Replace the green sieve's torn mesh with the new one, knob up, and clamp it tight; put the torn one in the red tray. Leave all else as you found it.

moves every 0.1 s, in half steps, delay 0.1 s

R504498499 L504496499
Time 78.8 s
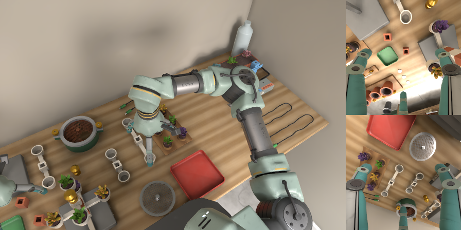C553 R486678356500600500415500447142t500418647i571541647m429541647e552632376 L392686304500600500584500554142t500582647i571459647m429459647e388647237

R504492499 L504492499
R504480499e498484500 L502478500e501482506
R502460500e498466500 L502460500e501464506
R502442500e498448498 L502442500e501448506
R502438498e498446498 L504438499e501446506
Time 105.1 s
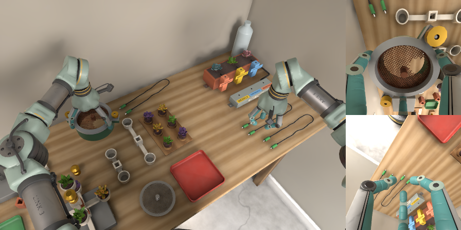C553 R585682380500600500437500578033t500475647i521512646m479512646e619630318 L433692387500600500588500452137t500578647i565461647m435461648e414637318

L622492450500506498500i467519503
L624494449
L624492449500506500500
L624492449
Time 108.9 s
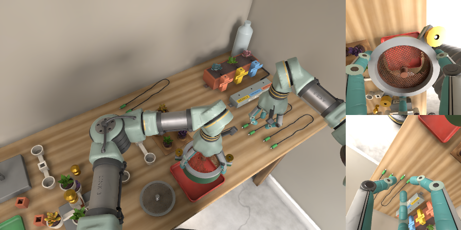C553 R586682381500600500437500578033t500475647i521512646m479512646e620630318 L531692348500600500581500441137t500578647i565461647m435461648e462643337

Lt502478504 B502492506
Lt502478504 B503491507
Lt502478504 B503491508
Lt502478504 B503490508
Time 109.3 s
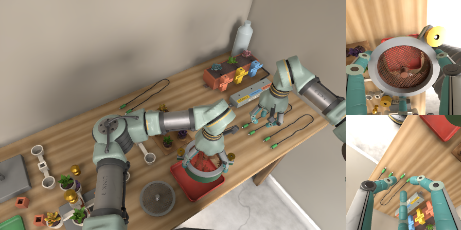C553 R587682383499600500435500576033t500475647i521512646m479512646e622630321 L532692349500600500582500442137t500578647i565461647m435461648e464643337

Lt502478504 B503490508
Lt502478504 B503489508
Lt502478504 B503489508
Lt502478504 B503489508
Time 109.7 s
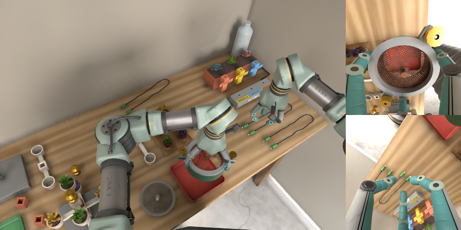C553 R587683385499600500434500575033t500475647i521512646m479512646e624630324 L534692350500600500583500444137t500578647i565461647m435461648e465643336

Lt502478504 B503490507
Lt502478504 B503491507
Lt502478504 B503492506
Lt502478504 B502493506
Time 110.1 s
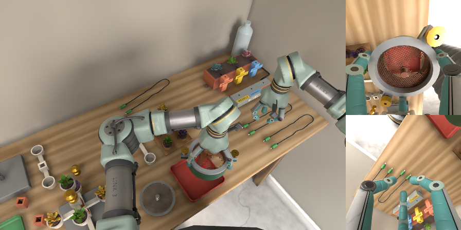C553 R588683387499600500432500573033t500475647i521512646m479512646e626630327 L536692351500600500584500446137t500578647i565461647m435461648e468643336

Lt502478504 B502494504
Lt502478504 B501495504
Lt502478504 B501496502
Lt502478504
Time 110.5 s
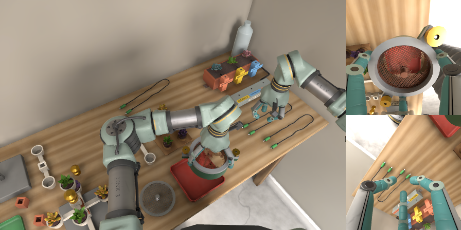C553 R589683389499600500431500573033t500475647i521512646m479512646e627630329 L537692352500600500585500447137t500578647i565461647m435461648e469643336

Lt502478504 B500499501
Lt502478504 B500499501
Lt502478504 B501498502
Lt502478504 B502497503
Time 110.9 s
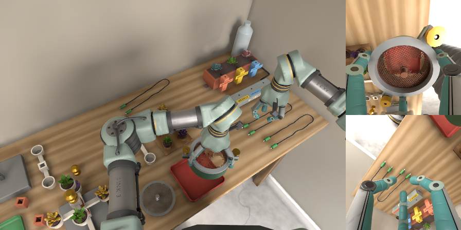C553 R589682389499600500431500572033t500475647i521512646m479512646e628630329 L537692351500600500585500447137t500578647i565461647m435461648e469643335

Lt502478504 B502495504
Lt502478504 B502493505
Lt502478504 B502492506
Lt502478504 B502491507
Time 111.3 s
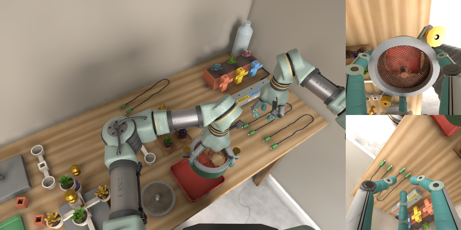C553 R589683390499600500430500572033t500475647i521512646m479512646e629630331 L538692352500600500586500448137t500578647i565461647m435461648e470643335

Lt502479504 B503490507
Lt502479504m536519503 B503490507
Lt502479504 B503490508
Lt502479504 B503490508
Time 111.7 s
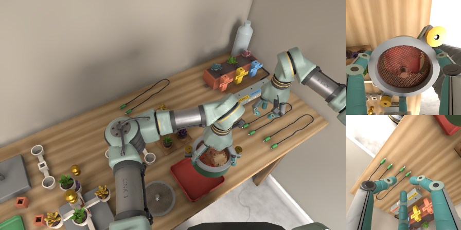C553 R590683392499600500429500570033t500475647i521512646m479512646e631630334 L539692353500600500587500450137t500578647i565461647m436461648e472643335

Lt502479504 B504489508
Lt502479504 B503489508
Lt502479504 B503490507
Lt502479504i465517503 B503491507
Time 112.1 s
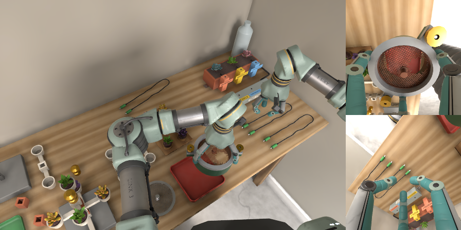C553 R591683395499600500427500569033t500475647i521512646m479512646e633630337 L541692355500600500588500452137t500578647i565461647m436461648e474643335

Lt502479504 B503492506
Lt502479504 B502493506
Lt502479504i465518503 B501494504
Lt502479504 B501495503
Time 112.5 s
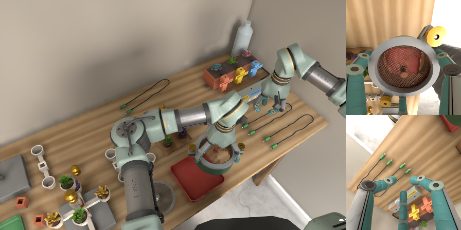C553 R591683397499600500426500567033t500475647i521512646m479512646e634630340 L542692356500600500589500454137t500578647i565461647m436461648e475643335

Lt502479504 B501497502
Lt502479504
Lt502479504 B500499501
Lt502479504 B501498502
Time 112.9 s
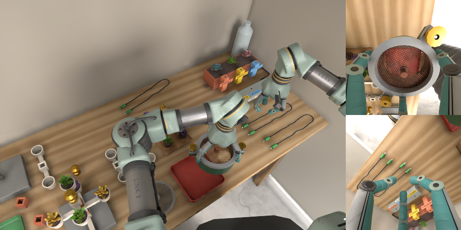C553 R592683397499600500426499567033t500475647i521512646m479512646e635630341 L543692356500600500589500454137t500578647i565461647m436461648e476643335

Lt503479504 B501497503
Lt503479504 B501496503
Lt503479504 B501495504
Lt503479504i465517503 B502493505
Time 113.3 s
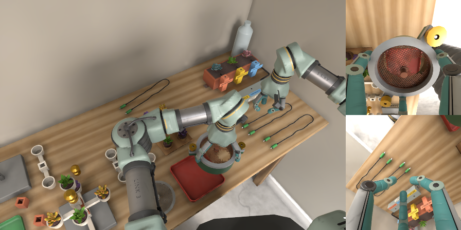C553 R591683398499600500425500566033t500475647i521512646m479512646e635630342 L543692356500600500589500455137t500578647i565461647m436461648e477643335

Lt503479504 B503492506
Lt503479504 B503491506
Lt503479504 B503491507
Lt503479504i464518503 B503490507
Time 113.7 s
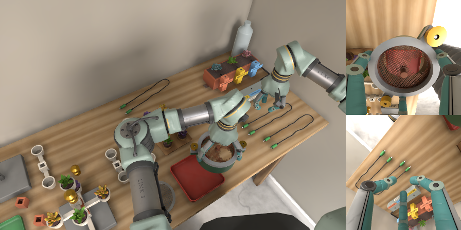C553 R592683400499600500424500565033t500475647i521512646m479512646e636630344 L544692357500600500590500456137t500578647i565461647m436461648e478643335

Lt503479504 B503489508
Lt503479504i465517503 B503489508
Lt503479504 B503490508
Lt503479504 B503490508
